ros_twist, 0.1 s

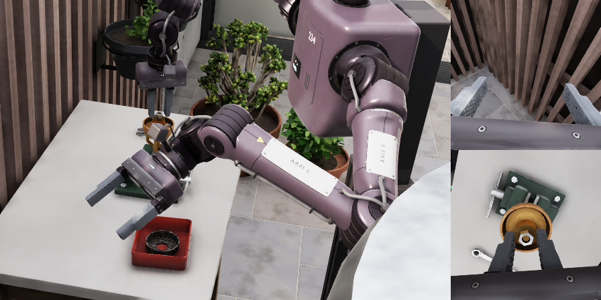R 424 -141 1018, 0 0 -100, 99 14 0, 27. L 580 359 1091, 80 37 -47, 42 -91 0, 98. Base. Camera 662 1371 1839, -22 -83 -51, -97 21 9

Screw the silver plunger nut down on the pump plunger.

right_twist: {linear: {x: 0.005, y: 0.003, z: 0.003}, angular: {x: 0.02, y: 0.01, z: 1.38}}
right_gripper: {position: 0.000}
left_twist: {linear: {x: 0.000, y: 0.000, z: 0.000}, angular: {x: 0.00, y: 0.00, z: 0.00}}
left_gripper: {position: 0.098}
cmd_vel: {linear: {x: 0.000, y: 0.000}, angular: {z: 0.00}}
